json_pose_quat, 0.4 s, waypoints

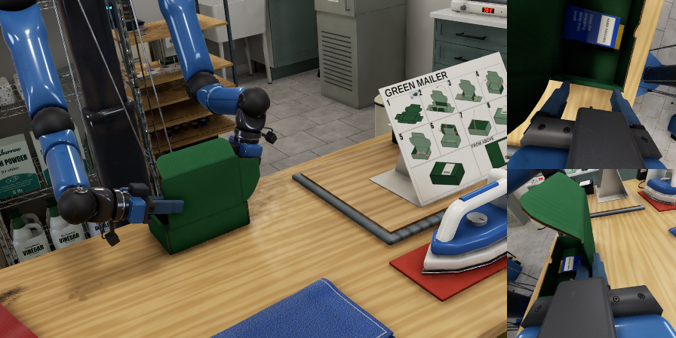R 590 -87 1036, 1 93 -37, 100 -1 0, 9. L 523 109 983, -1 -36 -93, -100 3 0, 79. Base. Camera 1598 -450 1624, -78 44 -44, 54 84 -11
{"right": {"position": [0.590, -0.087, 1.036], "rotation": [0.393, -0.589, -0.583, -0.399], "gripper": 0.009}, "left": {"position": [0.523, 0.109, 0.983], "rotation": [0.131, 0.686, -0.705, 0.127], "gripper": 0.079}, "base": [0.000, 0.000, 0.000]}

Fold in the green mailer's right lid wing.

{"right": {"position": [0.593, -0.086, 1.035], "rotation": [0.388, -0.596, -0.576, -0.403], "gripper": 0.049}, "left": {"position": [0.522, 0.109, 0.972], "rotation": [0.125, 0.687, -0.705, 0.122]}}
